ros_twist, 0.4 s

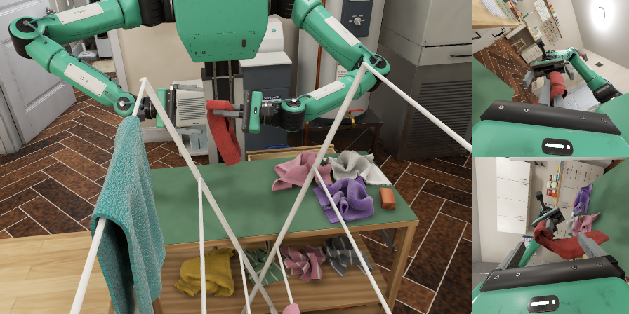R 500 -103 1078, 21 97 -6, 31 -13 -94, 110. L 516 -48 1084, -21 -97 6, -62 19 76, 4. Base. Camera 1498 -81 1531, -85 7 -53, 10 99 -4

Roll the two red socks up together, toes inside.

right_twist: {linear: {x: 0.022, y: 0.104, z: -0.008}, angular: {x: 0.00, y: 0.00, z: 0.00}}
right_gripper: {position: 0.110}
left_twist: {linear: {x: 0.001, y: 0.001, z: 0.000}, angular: {x: 0.00, y: 0.00, z: 0.00}}
left_gripper: {position: 0.000}
cmd_vel: {linear: {x: 0.000, y: 0.000}, angular: {z: 0.000}}
